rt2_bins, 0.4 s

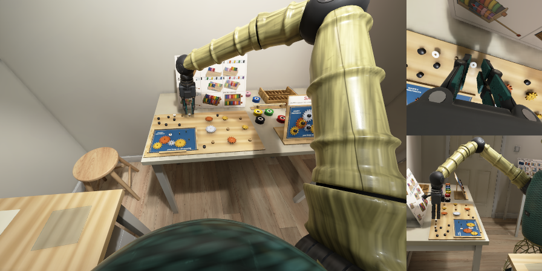R 798 -62 852, -1 0 -100, -10 -99 0, 24. Camera 131 -15 1300, 70 -13 -70, -19 -98 0

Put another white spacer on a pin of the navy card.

0 128 129 116 128 128 130 199
